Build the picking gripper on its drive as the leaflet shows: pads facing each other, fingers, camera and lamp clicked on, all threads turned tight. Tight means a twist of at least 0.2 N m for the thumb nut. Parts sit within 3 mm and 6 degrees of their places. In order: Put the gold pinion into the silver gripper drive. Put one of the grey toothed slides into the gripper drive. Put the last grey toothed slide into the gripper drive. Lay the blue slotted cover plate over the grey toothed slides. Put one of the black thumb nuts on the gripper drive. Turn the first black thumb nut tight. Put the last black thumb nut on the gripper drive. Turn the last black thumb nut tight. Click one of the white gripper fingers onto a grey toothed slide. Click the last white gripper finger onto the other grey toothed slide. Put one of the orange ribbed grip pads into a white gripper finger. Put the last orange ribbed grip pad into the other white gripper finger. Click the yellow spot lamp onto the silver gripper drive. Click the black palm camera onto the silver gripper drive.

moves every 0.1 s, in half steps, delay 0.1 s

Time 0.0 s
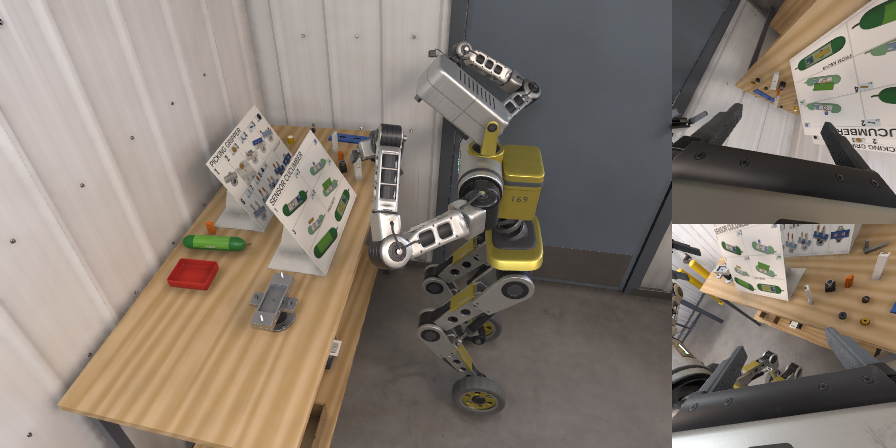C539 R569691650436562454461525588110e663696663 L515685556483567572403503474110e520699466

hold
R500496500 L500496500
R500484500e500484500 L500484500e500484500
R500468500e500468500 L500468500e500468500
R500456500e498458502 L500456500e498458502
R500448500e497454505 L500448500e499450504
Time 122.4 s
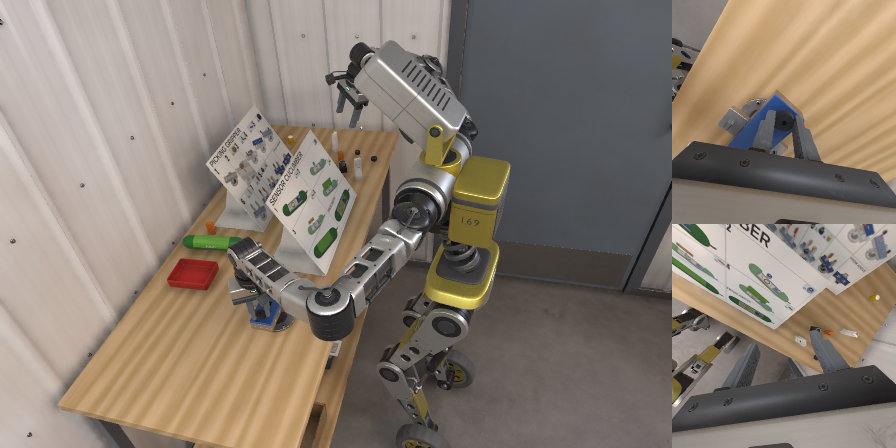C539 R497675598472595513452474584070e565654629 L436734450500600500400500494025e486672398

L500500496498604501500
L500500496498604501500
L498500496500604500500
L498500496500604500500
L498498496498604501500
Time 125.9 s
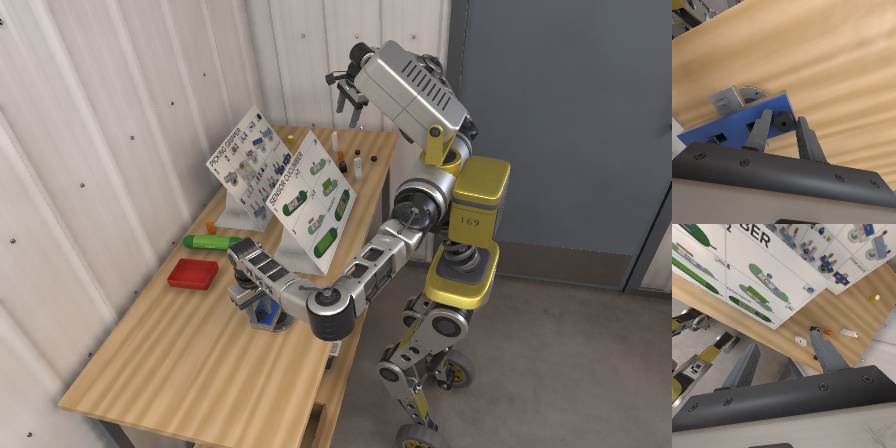C539 R497675598472595513452474584070e565653629 L436733450500600500431500427035e486672398

Re500502500 L500500500498394501500e500494500
L500500500500394500500
L498498501500392500500
L502500499500392500500
L500500500500392500500
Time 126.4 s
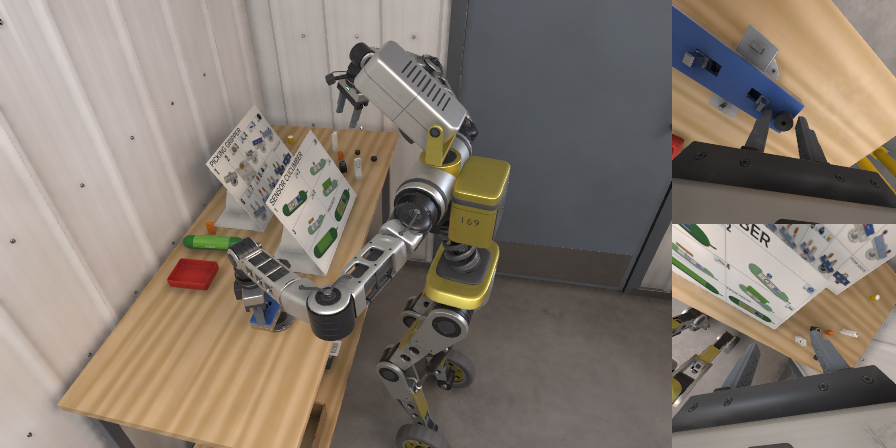C539 R497675598472595513452474584070e565654629 L436733450500600500527500404035e486672398

L500500500500392500500
L500500500500394500500
L500500500500394500500
L500500500500392500500e499496503
L500500500500392500500
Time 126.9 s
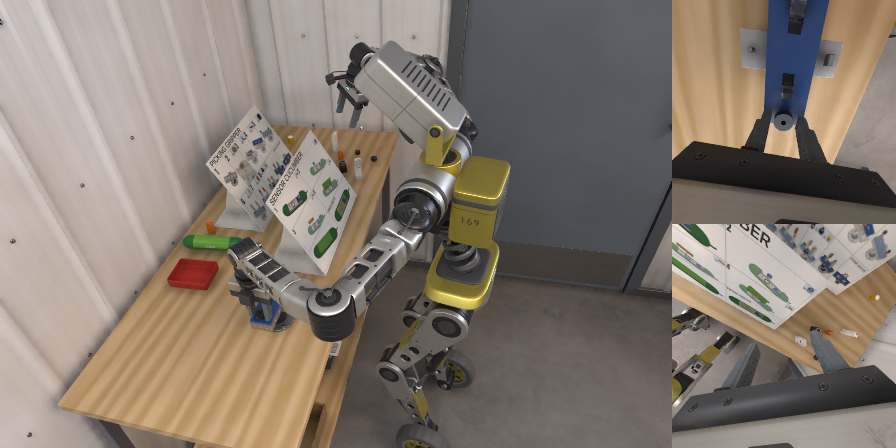C539 R497675598472595513452474584070e565653629 L436733450500600500596500473035e486673398

L500500500500400500500
L500502500500438500500
hold
L500500500500498500500
hold
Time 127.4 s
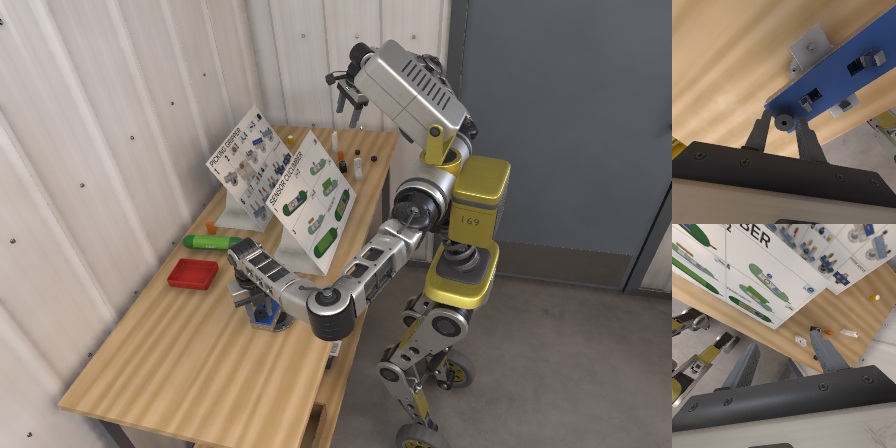C539 R497675598472595513452474584070e565653629 L436734450500600500591500541035e486672398

L500500500500500500465
hold
hold
hold
L500500500500508500500
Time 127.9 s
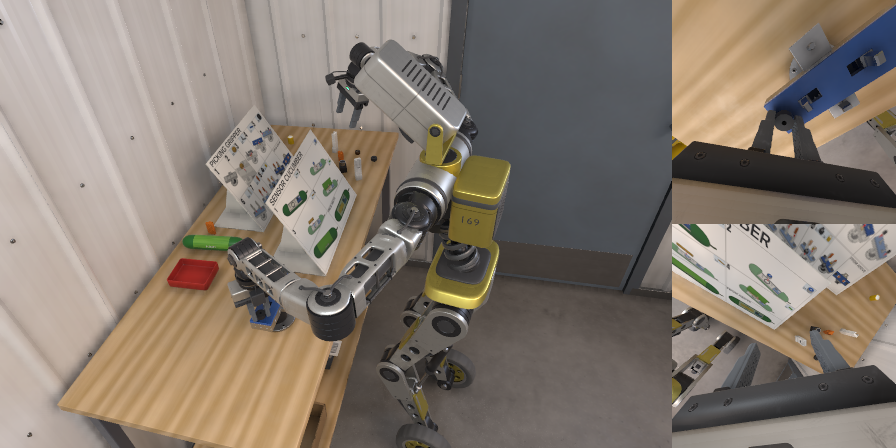C539 R497675598472595513452474584070e565653629 L436734450500600500591500541025e486672398

L500500500500546500500
L500500500500586500500
L500500500500604500500
L500500500500608500500
L500500500500608500500
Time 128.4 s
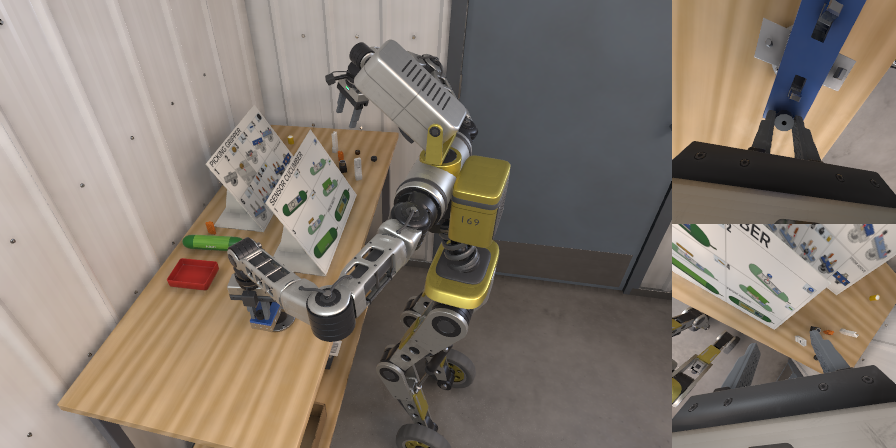C539 R497675598472595513452474584070e565653629 L436734450500600500597500477025e486672398

L500500500500606500500
L502500499500606500500
L502500499500608500500
L502500499500608500500
L502500499500608500500
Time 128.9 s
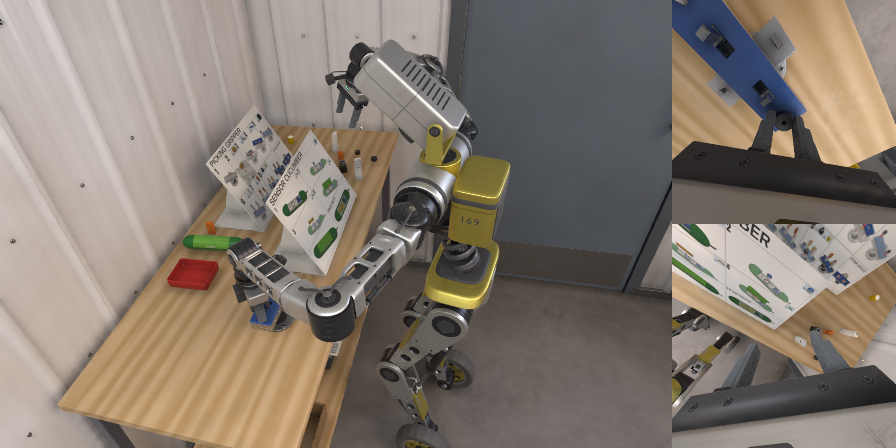C539 R497675598472595513452474584070e565653629 L436734450500600500521500402025e486673398

L502500499500608500500
L502500499500608500500e500494500
L504500498500608500500
L503500497500606500500
L503500497499606498500
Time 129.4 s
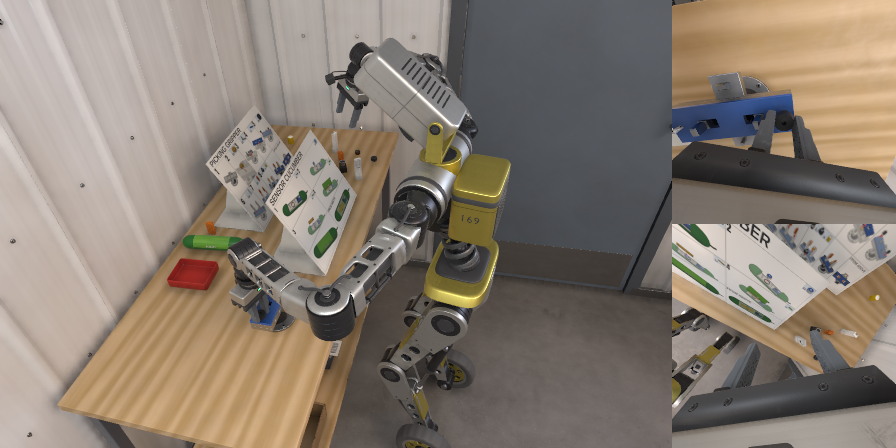C539 R497675598472595513452474584070e566653629 L436734450500600501427500432025e486672398

L501500497497608499500
L501500497498608501500
L501500497500606500500
L500500496500606500500
L500500496498608501500
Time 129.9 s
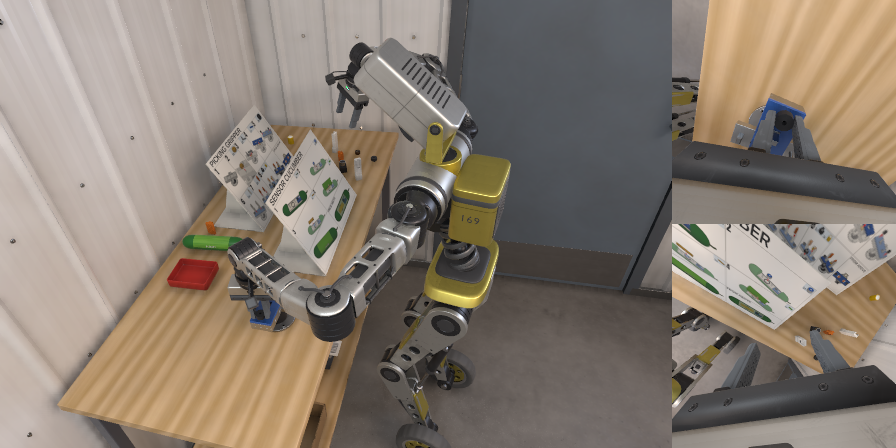C539 R497675598472595513452474584070e566653629 L436734450500600501402500517025e486673398

L500500496498608501500
L500500496500608500500
L498500496500606500500
L498500496498606501500
Re502500499 L499500498498608501500e498492501
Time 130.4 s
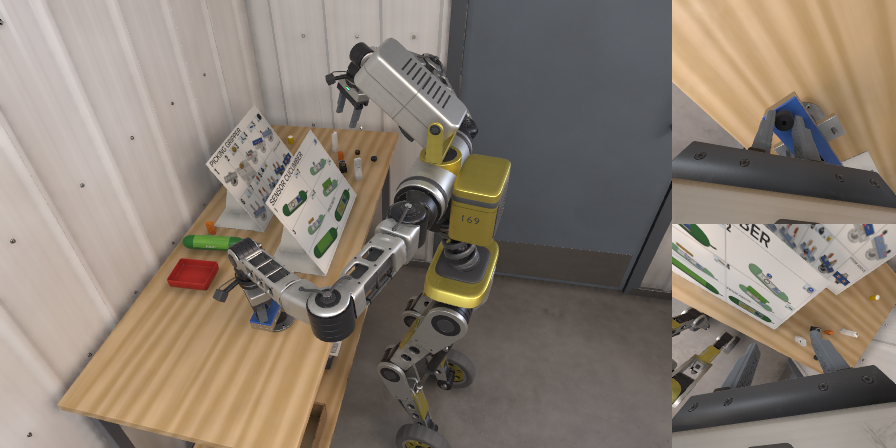C539 R497675598472595513452474584070e566653629 L436734450500600500464500593025e486673398

L499500498500608500500
L499500498500608500500
L499500498498600501500
L499500498500562500500
hold
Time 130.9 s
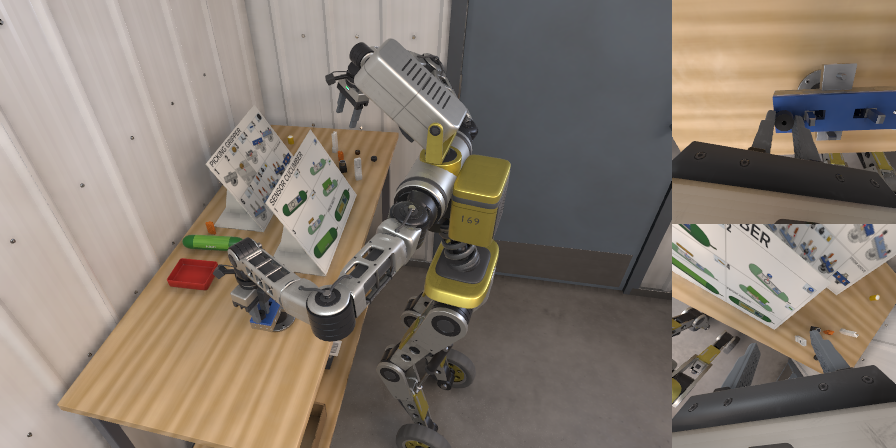C539 R497675598472595513452474584070e566653629 L436734450500600500558500582025e486672398

hold
L500498500500500500500
L500498500500500500510
hold
L500500500500492500500
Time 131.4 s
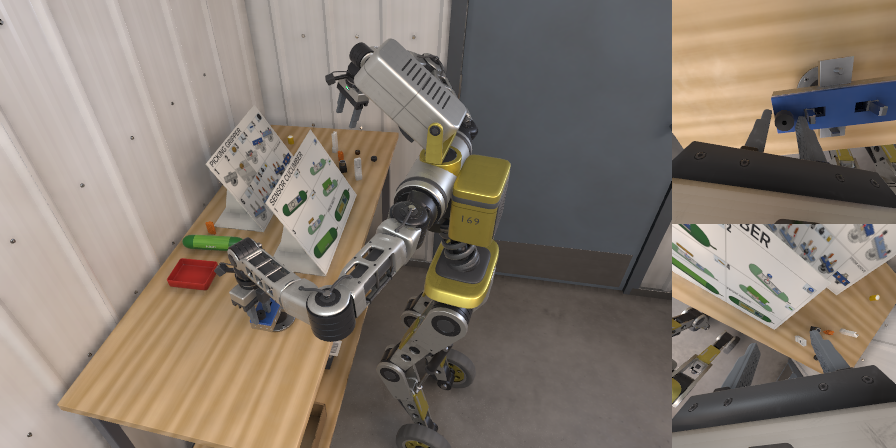C539 R497675598472595513452474584070e566653629 L436734450500600500559500581035e486672398

L498500501500454500500
L500500500500414500500
L500500500500398500500
L500502500500394500500
L500500500500392500500
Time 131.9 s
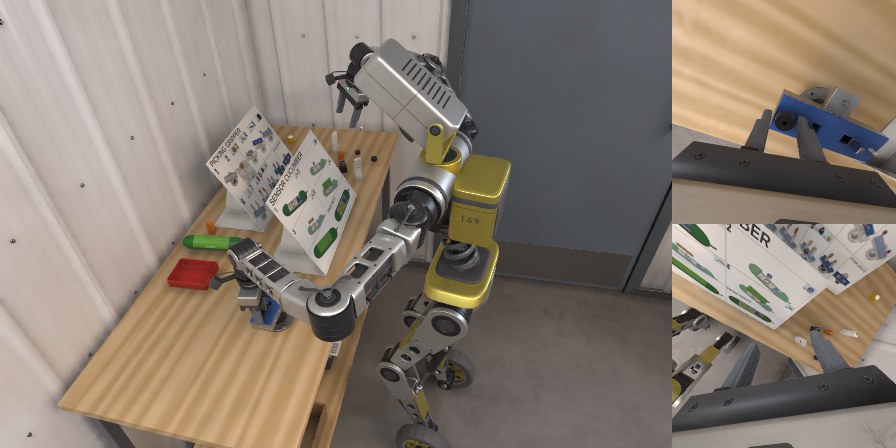C539 R497675598472595513452474584070e566653629 L436734449500600500488500599035e486673398

L500500500500392500500
L500500500500392500500
L500500500500392500500
L500500500500394500500
L500500500500394500500
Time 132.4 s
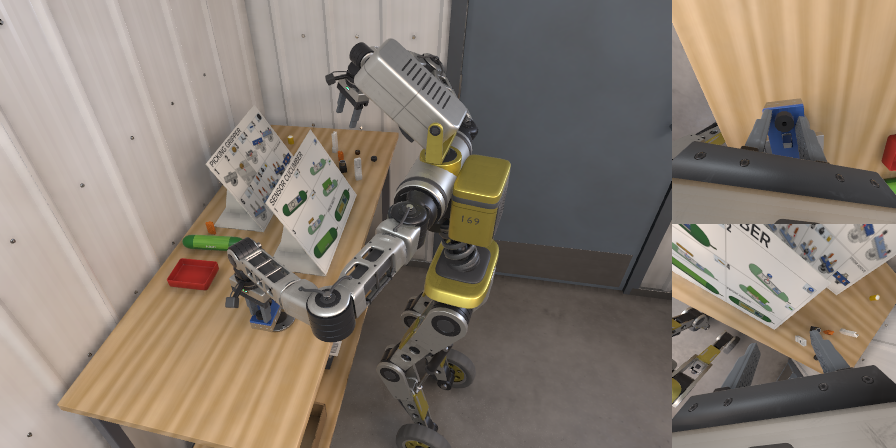C539 R497675598472595513452474584070e566653629 L436734450500600500409500541035e486673398

Re502500499 L500500500500392500500e500494500
L500500500500392500500
L498498501499394503500
L502502499500394500500
L500500500500392500500
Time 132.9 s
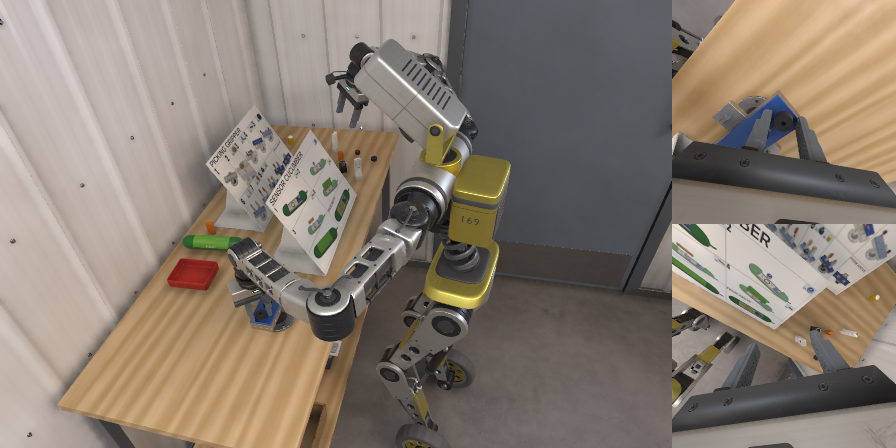C539 R497675598472595513452474584070e566652629 L436734450500600500418500443035e486673398

L500500500500392500500
L500500500500392500500
L500500500500392500500
L500500500500394500500
L500500500500394500500
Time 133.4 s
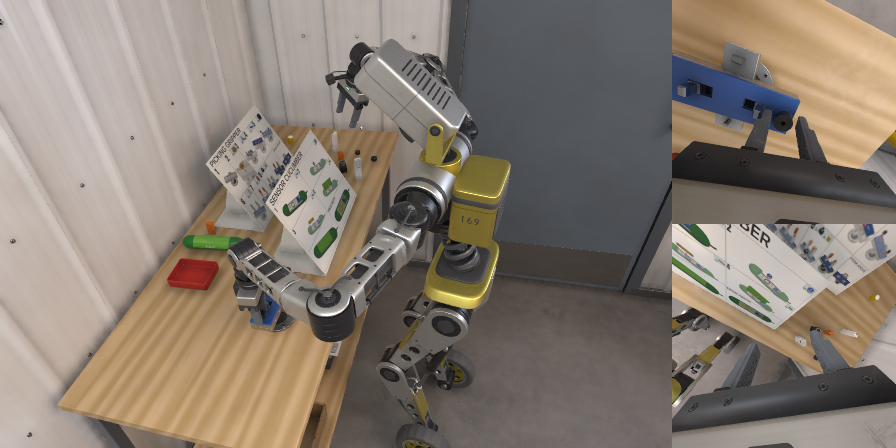C539 R497675598472595513452474584070e566652629 L436734449500600500496500400035e486673398

L500500500500392500500
Re502500499 L500500500500392500500e500494500
L500500500498394501500
L498498501498394501500
L502502499500392500500
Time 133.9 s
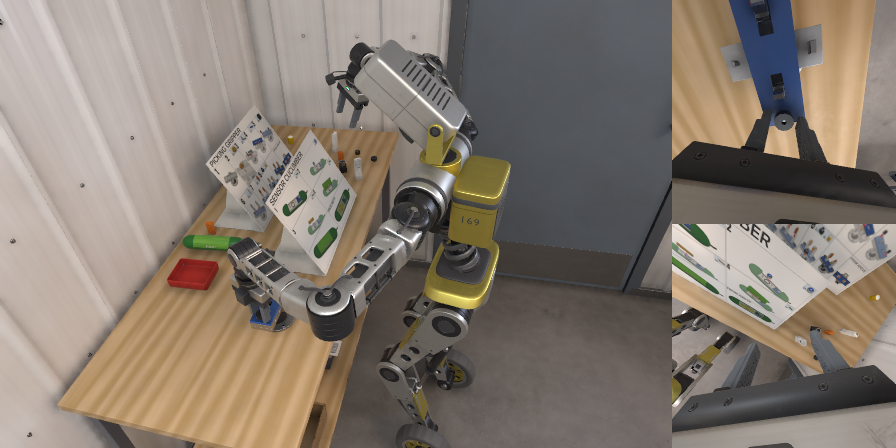C539 R497675598472595513452474584070e566652629 L436734450500600500583500445035e486672398

L500500500500392500500
L500500500500392500500
L500500500500400500500
L500500500500438500500
L500500500
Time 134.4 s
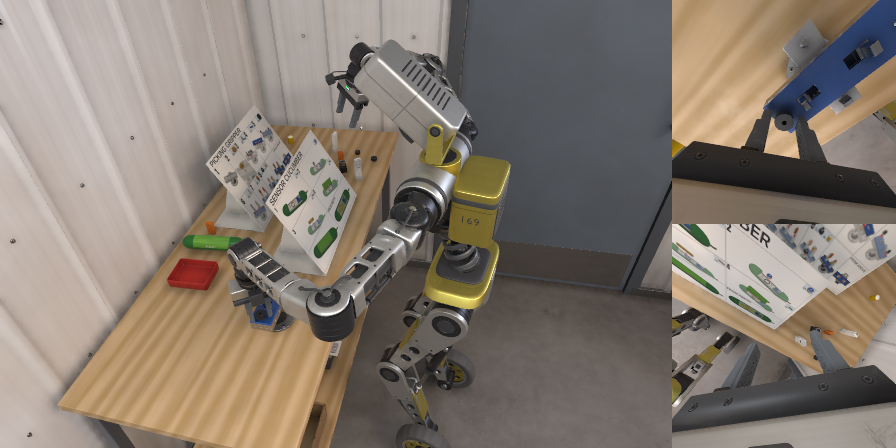C539 R497675598472595513452474584070e566652629 L436734449500600500592500540035e486673398

hold
hold
L500500500500500500465
hold
hold
hold
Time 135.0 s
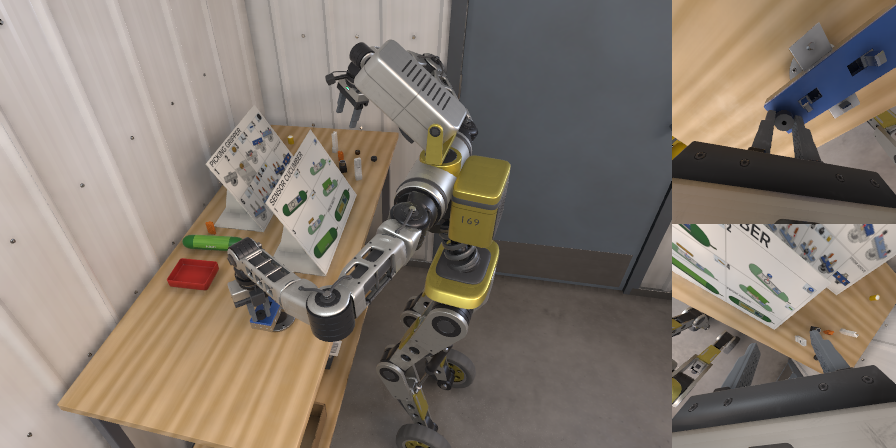C539 R497675598472595513452474584070e566652629 L436734450500600500591500541025e486673398

L500500500500524500500
L500500500500568500500
L500500500500598500500
L500500500500606500500
L500500500500608500500
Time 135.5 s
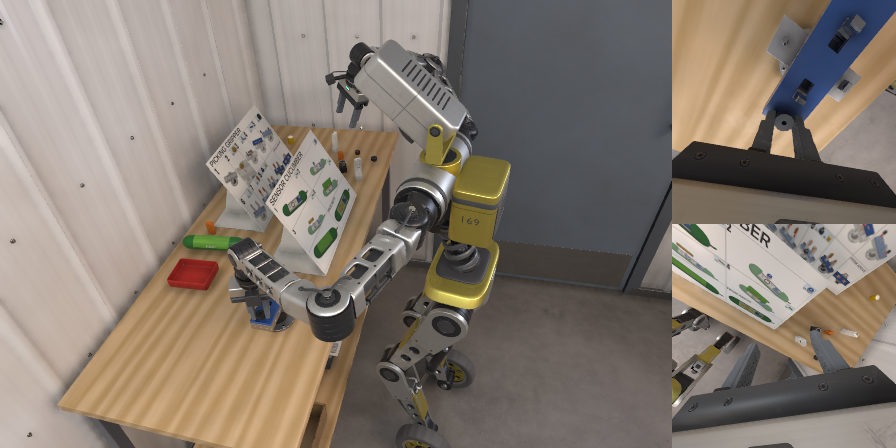C539 R497675598472595513452474584070e566652629 L436734449500600500599500487025e486673398

L500500500500608500500e500494500
Re496506502 L502500499500608500500
L502500499500608500500
L502500499499608498500
Re499498498 L502500499499608498500e498492501
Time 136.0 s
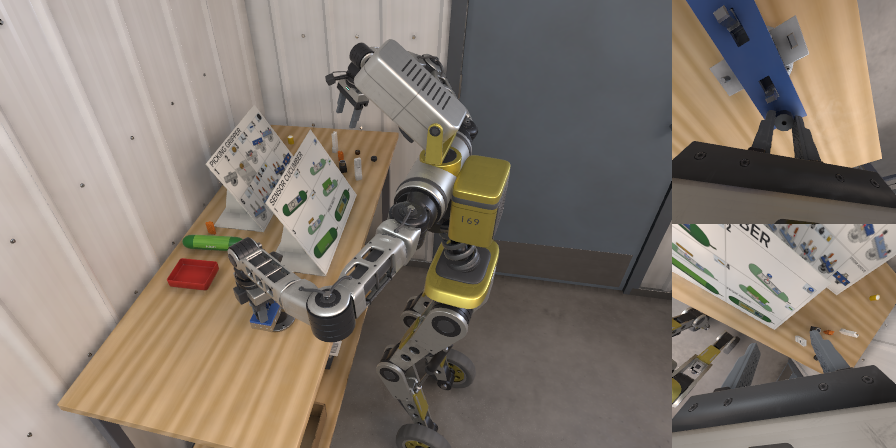C539 R497676598472595513452474584070e566653629 L436734450499600500549500413025e486673398

L502500499499606498500
L502500499499606498500
L504500498499608498500
L503500497499608498500
L503500497499608498500
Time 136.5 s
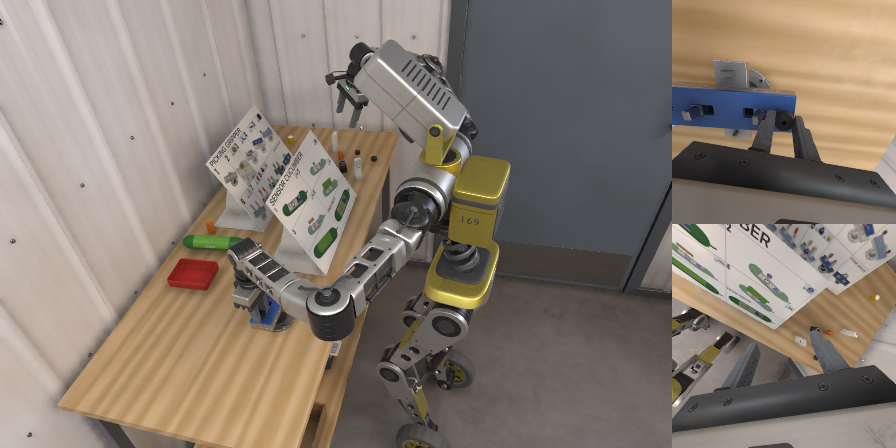C539 R497675598472595513452474584070e566653629 L436734450500600501451500413025e486672398

L501500497497606499500
L501500497497606499500
L501500497500608500500
L501500497500608500500
L500500496500608500500
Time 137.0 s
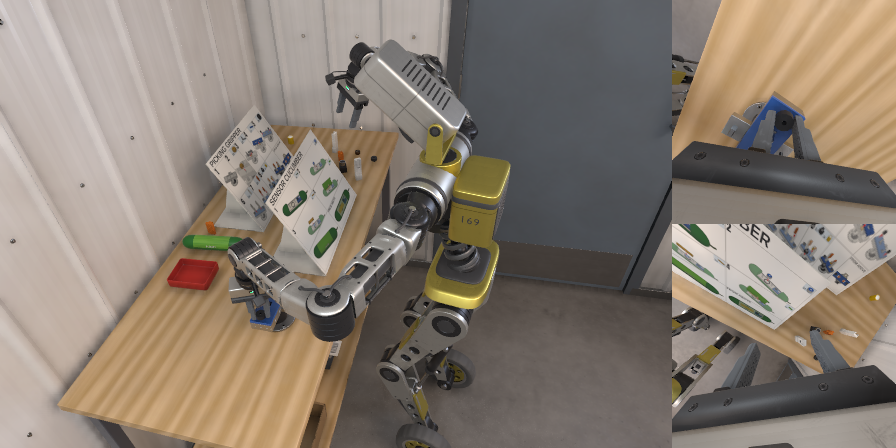C539 R497675598472595513452474584070e566653629 L436734450500600500400500497025e486673398

L500500496500608500500
L500500496498606501500e500494500
L498500496498606501500
L498500496498608501500
L498500496498608501500
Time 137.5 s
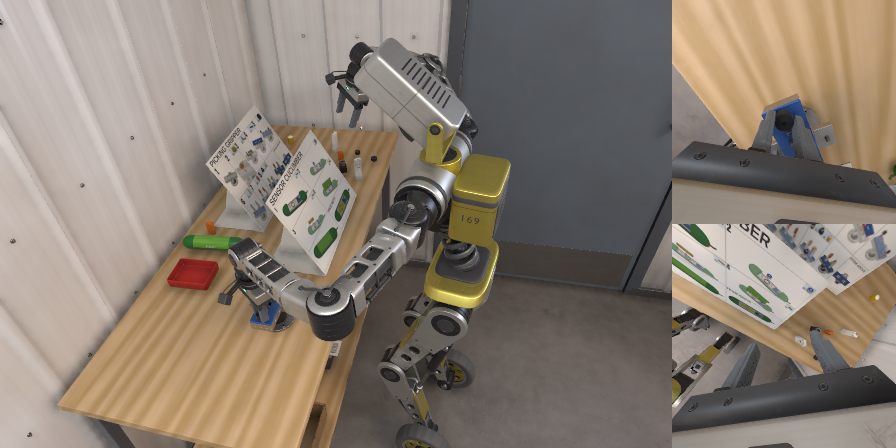C539 R497675598472595513452474584070e566653629 L436734450500600500455500589025e486672398

L499500498500606500500
L499500498500606500500
L499500498500608500500
L499500498500584500500
L499500498500538500500
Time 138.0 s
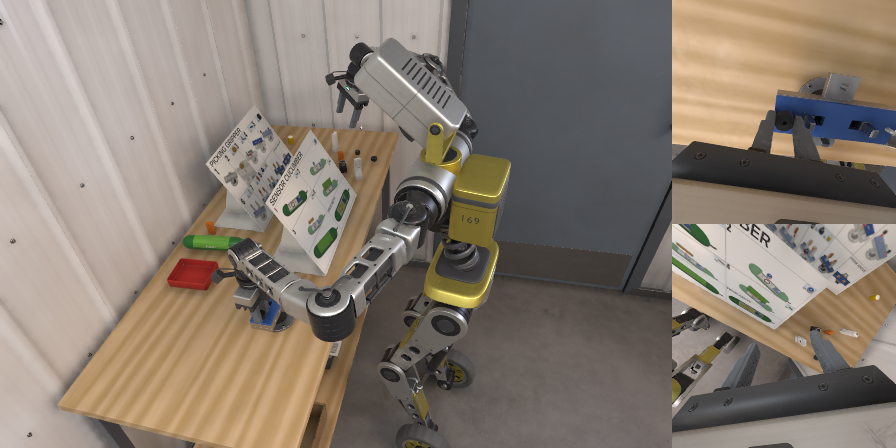C539 R497675598472595513452474584070e566653629 L436734450500600500551500586025e486673398

hold
hold
L500500500500500500510
hold
hold
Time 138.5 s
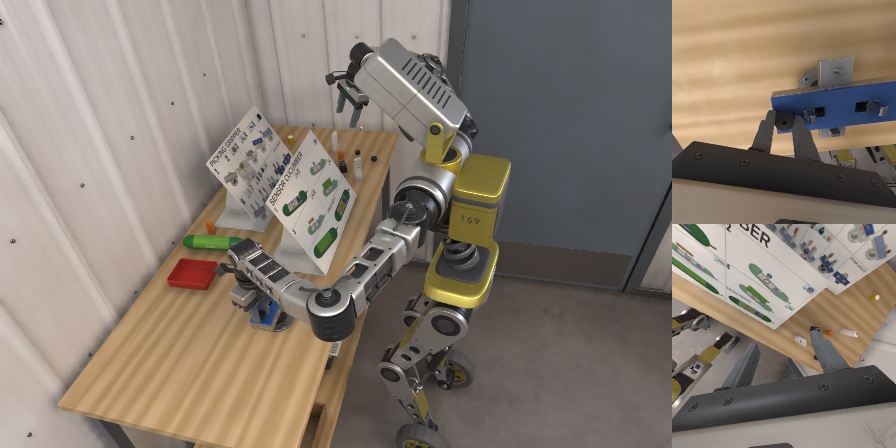C539 R497675598472595513452474584070e566653629 L436734450500600500559500581035e486673398

hold
L498500501500492500500
L498500501500454500500
L500500500500414500500
L502500499500396500500
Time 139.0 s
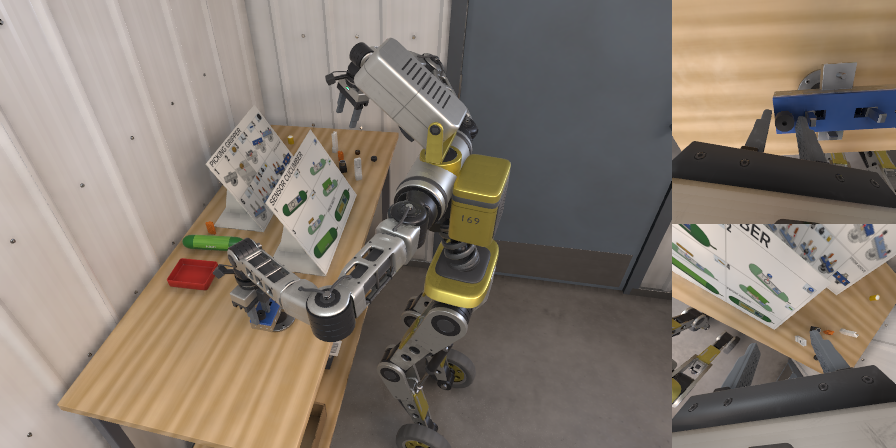C539 R497675598472595513452474584070e566653629 L436734450500600500538500593035e486673398

L500500500500394500500
L500500500500394500500
L500500500500392500500
L500500500500392500500
L500500500500392500500
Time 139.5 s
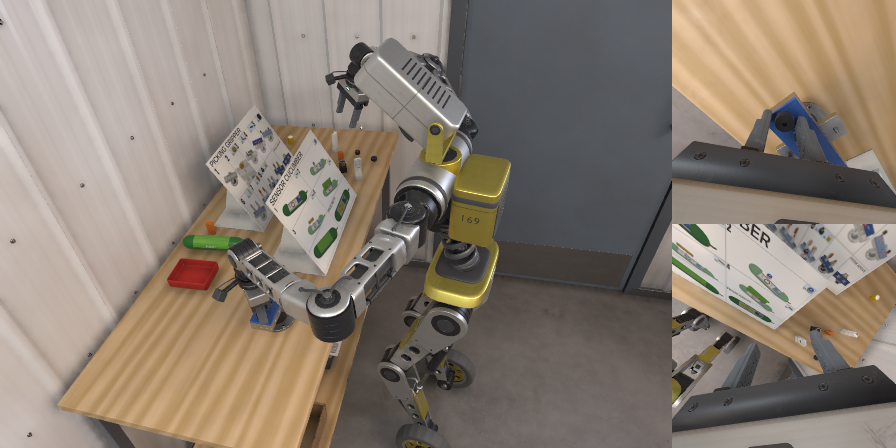C539 R497675598472595513452474584070e566653629 L436734449500600500449500586035e486673398

L500500500500392500500
L500500500500394500500
L500500500500394500500
L500500500500392500500
L500500500500392500500
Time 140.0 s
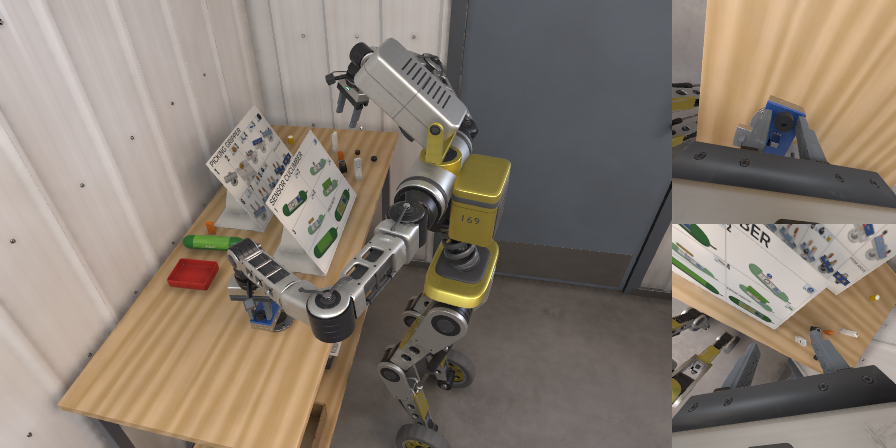C539 R497675598472595513452474584070e566653629 L436734449500600500400500501035e486674398

L500500500500394500500
L500500500498394501500e500494500
L500500500498392501500
L501500502500392500500
L500500500501392502500
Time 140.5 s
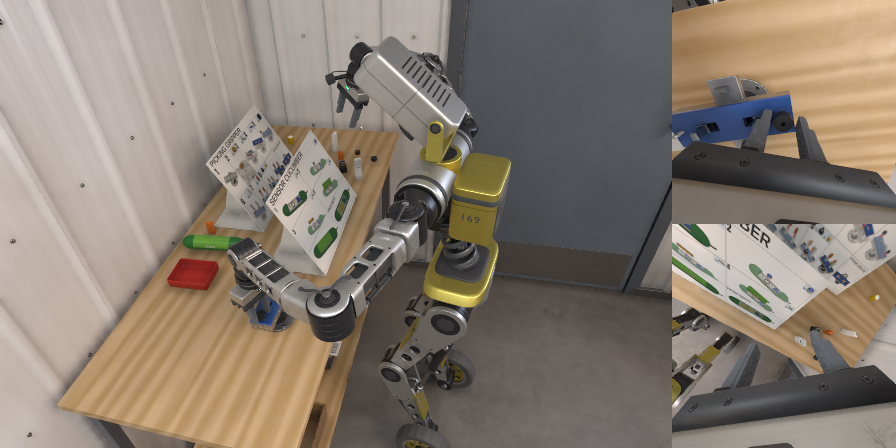C539 R497675598472595513452474584070e566652629 L436734449500600500447500415035e486673398

L500500500500392500500
L500500500500394500500
L500500500500394500500
L500500500500392500500
L500500500500392500500
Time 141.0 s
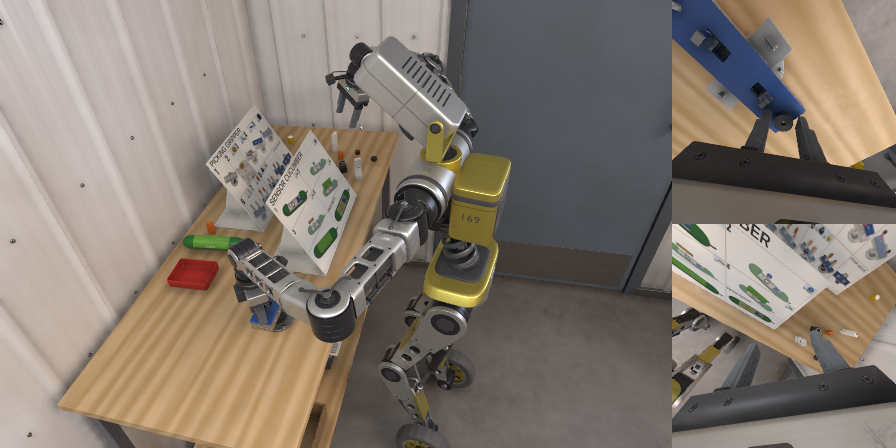C539 R497675598472595513452474584070e566652629 L436734450500600500555500416035e486673398

L500500500500394500500
L500500500500394500500
L500500500500392500500
L500500500500392500500
L500500500500400500500
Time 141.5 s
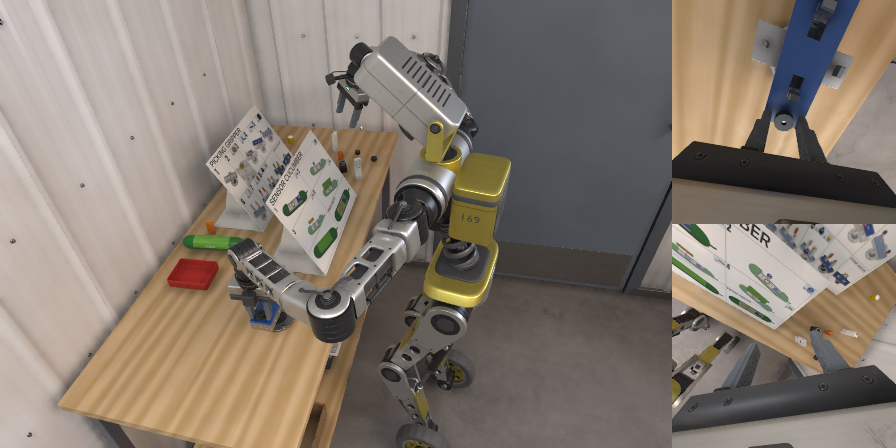C539 R497675598472595513452474584070e566652629 L436734450500600500600500493035e486674398

L500500500500438500500
hold
hold
L500500500500500500500
hold
L500500500500500500466
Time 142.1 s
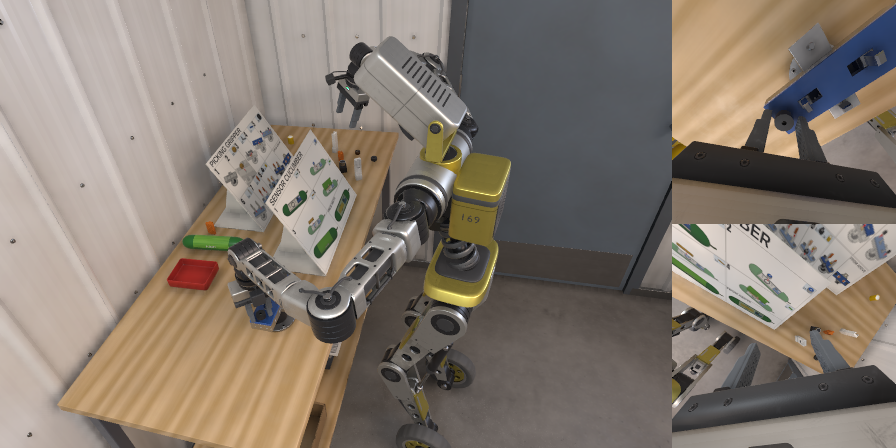C539 R497675598472595513452474584070e566652629 L436734450500600500591500540035e486674398

hold
hold
hold
L500500500500508500500
L500500500500546500500
